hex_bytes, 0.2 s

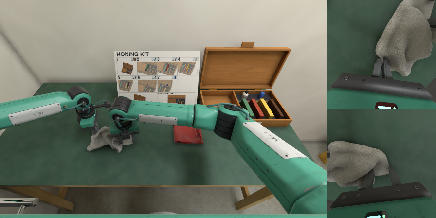R -164 614 353, -8 100 -2, 97 8 23, 42. L -316 617 400, 3 100 -9, 20 -9 -98, 7. Base. Head 0 48. Camera 1433, 0 75 66, 100 0 0

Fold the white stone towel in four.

8018058188667F28039D0800800800800800800EDF800800800800800
